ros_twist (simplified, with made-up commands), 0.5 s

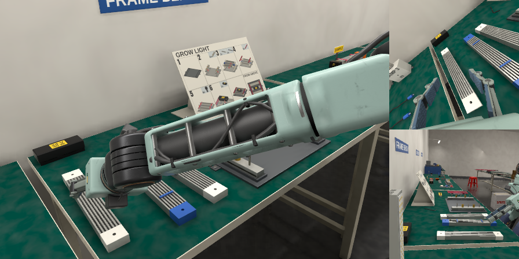R 539 547 908, 78 -5 -62, -27 -93 -26, 86. Base. Camera -24 723 1302, 71 -56 -43, -63 -77 -5

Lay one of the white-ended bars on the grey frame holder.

twist: {linear: {x: 0.042, y: 0.003, z: -0.042}, angular: {x: -0.47, y: -0.02, z: 0.34}}
gripper: {position: 0.086}
cmd_vel: {linear: {x: 0.000, y: 0.000}, angular: {z: 0.000}}
